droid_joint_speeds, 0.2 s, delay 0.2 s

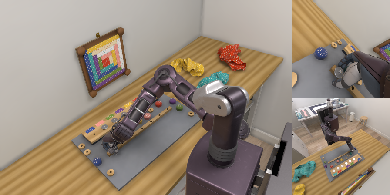R joints 105 23 -126 107 52 -61 105, 535 -46 34, 2 0 -100, 100 -8 2, 41, tips 12 12 105, 20 66 106, 5 67 106, -8 34 55, -18 33 49. Torso joints 595. Base. Camera -37 399 881, 47 -62 -63, -83 -55 -9

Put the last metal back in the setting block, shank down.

[0.00, -0.02, -0.01, -0.03, 0.04, 0.02, -0.07, 0.56, 0.000, 0.026, 0.000, 0.000, -0.032, 0.000, 0.000, -0.028, 0.000, 0.000, 0.000, 0.000, 0.000, 0.000, 0.000, 0.000, 0.000, 0.000, 0.00]
